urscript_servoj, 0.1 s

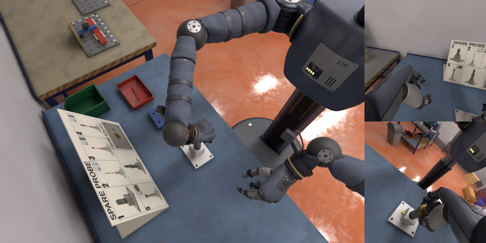R joints 93 23 -106 68 125 -102 -132, 509 -148 964, 1 0 -100, -100 6 -1, 25, tips 15 27 124, 24 67 125, 6 67 125, -10 40 61, -21 40 55. L joints 82 46 -84 126 -142 72 -57, 535 68 1054, 24 -56 -79, -92 -40 0, 13, tips 15 -27 124, 15 -67 126, 7 -43 74, -10 -40 66, -21 -39 60. Torso joints 716. Base. Camera 768 80 1723, -30 -37 -88, -76 65 -1
servoj([1.6162, 0.3979, -1.8455, 1.1898, 2.1736, -1.7886, -2.3079]) # right
rq_move(189) # right
set_thumb([0.015, 0.027, 0.124]) # right
set_index([0.024, 0.067, 0.125]) # right
set_middle([0.006, 0.067, 0.125]) # right
set_ring([-0.010, 0.040, 0.061]) # right
set_little([-0.021, 0.040, 0.055]) # right
servoj([1.4247, 0.7979, -1.4698, 2.1985, -2.4756, 1.2646, -0.9979]) # left
rq_move(221) # left
set_thumb([0.015, -0.027, 0.124]) # left
set_index([0.015, -0.067, 0.126]) # left
set_middle([0.007, -0.043, 0.074]) # left
set_ring([-0.010, -0.040, 0.066]) # left
set_little([-0.021, -0.039, 0.060]) # left
set_torso([0.716])
set_base([0.000, 0.000, 0.0000])

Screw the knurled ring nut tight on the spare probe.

servoj([1.5952, 0.5346, -1.8086, 1.2713, 2.2714, -1.5740, -1.9313]) # right
rq_move(230) # right
set_thumb([0.017, 0.045, 0.119]) # right
set_index([0.022, 0.059, 0.123]) # right
set_middle([0.006, 0.058, 0.122]) # right
set_ring([-0.010, 0.040, 0.058]) # right
set_little([-0.021, 0.040, 0.053]) # right
servoj([1.4204, 0.7982, -1.4724, 2.1996, -2.4832, 1.2632, -0.9951]) # left
rq_move(220) # left
set_thumb([0.015, -0.028, 0.124]) # left
set_middle([0.007, -0.043, 0.075]) # left
set_torso([0.719])
set_base([0.000, 0.000, -0.0002])
